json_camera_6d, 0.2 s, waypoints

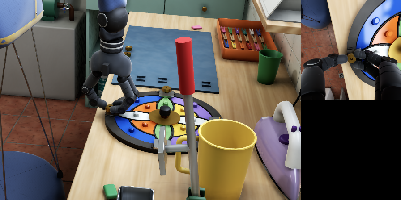R -114 25 1364, -7 88 46, 97 18 -19, 13, tips 0 -19 158, 15 16 159, -15 17 159. Base. Camera 1522, 7 -89 -46
{"arm": {"position": [-0.114, 0.025, 1.364], "rotation": [0.248, -0.432, 0.867, 0.966, 0.177, -0.188], "gripper": 0.013, "thumb": [0.000, -0.019, 0.158], "index": [0.015, 0.016, 0.159], "middle": [-0.015, 0.017, 0.159]}, "base": [0.000, 0.000, 0.000]}

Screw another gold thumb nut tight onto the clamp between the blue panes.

{"arm": {"position": [-0.113, 0.026, 1.364], "rotation": [0.315, -0.421, 0.850, 0.946, 0.208, -0.248], "gripper": 0.017, "thumb": [0.000, -0.021, 0.158], "index": [0.015, 0.019, 0.159], "middle": [-0.015, 0.020, 0.159]}, "base": [0.000, 0.000, 0.000]}
